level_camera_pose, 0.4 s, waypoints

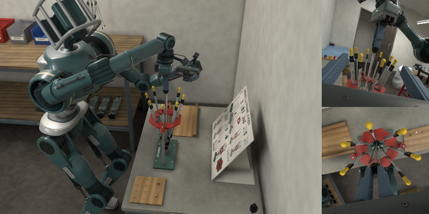R 7 753 1219, -1 100 0, -12 0 -99, 10. L 79 790 1360, -42 -23 -88, -90 -1 44, 100. Base. Camera 1149, -1 58 82, 100 2 0
R502688555499600500488500401010 L520697590458477412410499544100 B500500500

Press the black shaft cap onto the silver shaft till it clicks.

R501689554499600500488500401000
